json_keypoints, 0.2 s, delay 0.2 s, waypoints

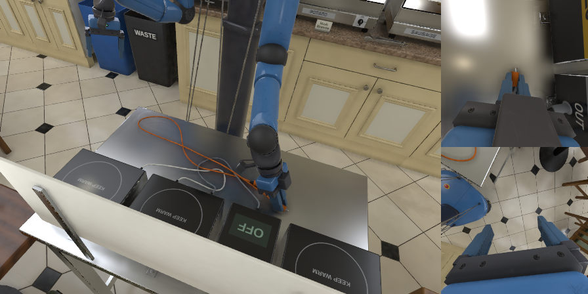R 354 -306 183, 20 -6 -98, 81 -55 20, 94. L 452 472 18, 3 45 -89, 100 -7 0, 14. Base. Camera 915 509 680, -60 -33 -73, -54 84 7
{"right": {"points": [329.4, -298.6, 300.7, 307.7, -274.8, 171.8, 399.6, -338.1, 195.0]}, "left": {"points": [448.7, 418.2, 125.2, 469.1, 471.2, 18.1, 435.1, 473.5, 18.1]}, "base": [0.0, 0.0, 0.000]}

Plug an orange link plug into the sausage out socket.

{"right": {"points": [330.0, -297.1, 300.4, 307.9, -274.1, 171.5, 399.9, -337.4, 194.8]}, "left": {"points": [450.7, 404.8, 167.3, 464.9, 457.9, 60.1, 445.0, 459.4, 60.1]}, "base": [0.4, 0.1, -0.001]}
